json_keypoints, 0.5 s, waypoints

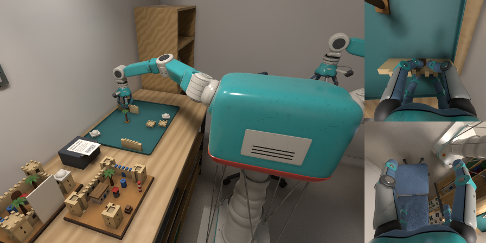R 345 -239 260, 0 0 -100, 0 100 0, 126, tips 0 -73 123, 72 0 123, 0 72 123, -72 0 123. L 287 779 47, -1 1 -100, -65 76 1, 15, tips 0 13 123, 14 0 123, 0 -15 123, -15 0 123. Base. Camera -661 158 632, 81 22 -54, 27 -96 1
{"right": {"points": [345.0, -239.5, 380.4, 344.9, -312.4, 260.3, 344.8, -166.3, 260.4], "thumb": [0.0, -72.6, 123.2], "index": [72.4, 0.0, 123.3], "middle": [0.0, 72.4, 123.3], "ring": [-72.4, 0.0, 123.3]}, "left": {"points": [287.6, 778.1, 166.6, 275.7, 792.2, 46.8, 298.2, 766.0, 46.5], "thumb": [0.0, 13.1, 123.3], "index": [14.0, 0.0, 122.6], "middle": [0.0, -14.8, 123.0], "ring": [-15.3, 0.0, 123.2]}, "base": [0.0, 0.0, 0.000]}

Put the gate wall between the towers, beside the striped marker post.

{"right": {"points": [344.5, -239.6, 380.6, 344.2, -312.6, 260.6, 344.1, -166.5, 260.6]}, "left": {"points": [237.6, 750.9, 246.0, 229.3, 758.2, 126.0, 244.4, 744.9, 125.9], "thumb": [0.0, 1.5, 117.7], "index": [-0.5, 0.0, 115.1], "middle": [0.0, 2.2, 114.4], "ring": [1.1, 0.0, 114.8]}, "base": [-0.5, 0.0, 0.000]}
